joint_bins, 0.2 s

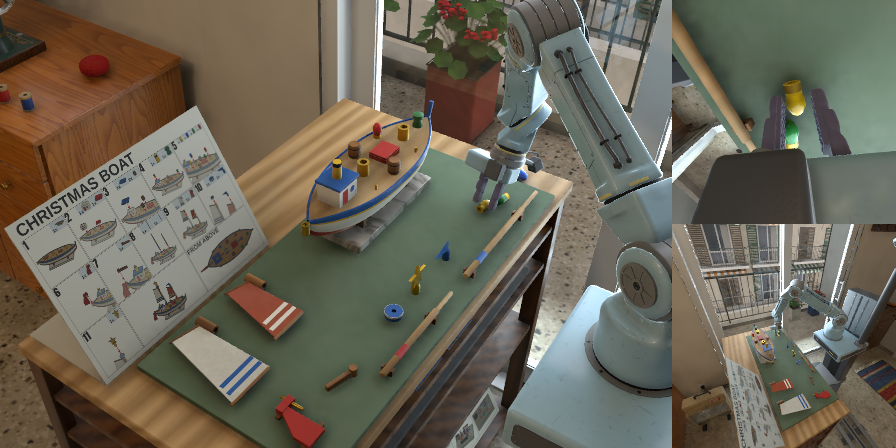R joints 28 53 -21 104 -115 -58 32, 445 -276 33, 6 36 -93, 98 -18 0, 26. Torso joints 575. Base. Camera -31 942 1054, 44 -62 -65, -82 -57 0

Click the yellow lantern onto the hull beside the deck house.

128 130 129 127 129 129 127 91 128 128 128 128
